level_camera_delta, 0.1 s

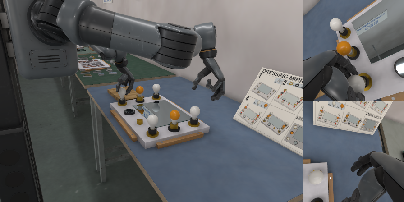R 212 292 861, -41 91 3, 87 40 -27, 68, tips 16 5 124, 27 89 125, 6 89 124, -13 40 66. L -150 400 1178, -36 91 -21, -70 -41 -59, 39, tips 17 -15 124, 26 -69 126, 6 -71 125, -13 -40 67. Base. Camera 507, 0 36 93, 100 -1 0

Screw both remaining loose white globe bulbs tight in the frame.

R500500500500500500499t500501500i500500500m500500500r500500500 L499500497500542499482t501482497i500507497m500507497r500500497 B500500500
